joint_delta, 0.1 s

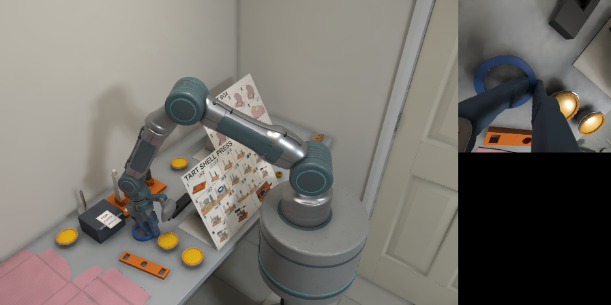R joints -8 56 96 2 40 -84, 543 79 13, -21 -1 -98, -98 0 21, 12. Torso joints 310. Base. Camera -8 939 1119, 24 -76 -60, -96 -30 0

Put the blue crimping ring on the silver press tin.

R506489495466528489488
